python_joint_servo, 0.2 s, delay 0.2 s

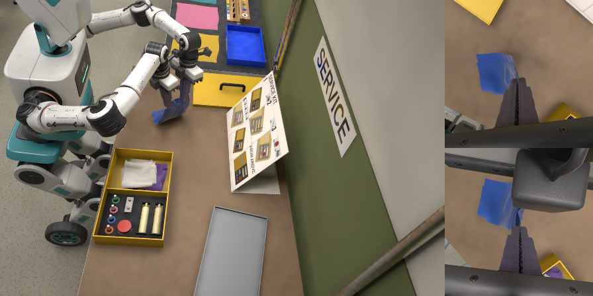R joints 119 27 -96 98 -69 84 -151, 453 -55 173, 15 12 -98, 67 -74 1, 2. L joints 110 4 -94 59 -68 97 98, 512 -3 158, -5 -5 -100, 67 -74 0, 2. Torso joints 238. Base. Camera 494 -1046 1131, 13 63 -77, 99 -4 13
right.servo_j([2.083, 0.463, -1.682, 1.711, -1.201, 1.469, -2.637])
right.gripper.move(0.002)
left.servo_j([1.919, 0.072, -1.635, 1.034, -1.185, 1.701, 1.713])
left.gripper.move(0.002)
torso.move(0.238)
base.move(0.000, 0.000, 0.000)

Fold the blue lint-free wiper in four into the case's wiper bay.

right.servo_j([2.138, 0.384, -1.623, 1.660, -1.138, 1.527, -2.587])
right.gripper.move(0.000)
left.servo_j([1.983, 0.169, -1.602, 1.143, -1.144, 1.759, 1.748])
left.gripper.move(0.000)
torso.move(0.239)
